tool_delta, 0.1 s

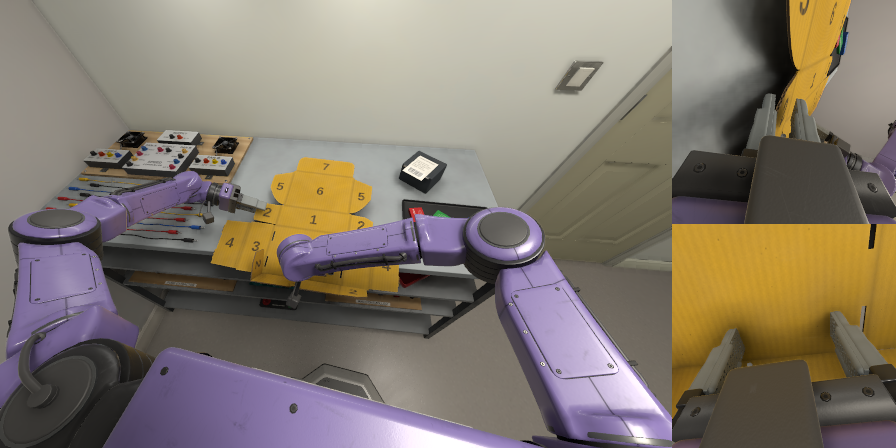R -66 610 303, 4 93 35, 99 0 -10, 94. L -239 572 497, 90 43 0, 42 -88 -21, 19. Base. Head 13 53. Camera 1471, 0 80 60, 100 0 0

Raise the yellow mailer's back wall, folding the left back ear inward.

R529497488500494500500 L499499501501501504481 B500500500 E500499
